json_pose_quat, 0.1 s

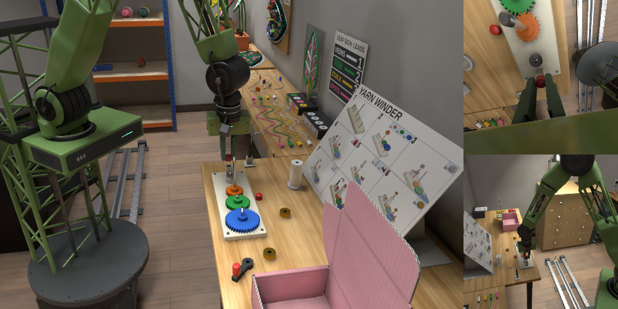R 664 61 73, 0 0 -100, -76 -65 0, 17. Base. Camera 1128 -697 580, -45 75 -48, 86 51 0
{"arm": {"position": [0.664, 0.061, 0.073], "rotation": [0.001, -0.907, 0.420, 0.002], "gripper": 0.017}, "base": [0.000, 0.000, 0.000]}

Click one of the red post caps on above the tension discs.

{"arm": {"position": [0.681, 0.046, 0.061], "rotation": [0.000, -0.907, 0.420, 0.000], "gripper": 0.009}}
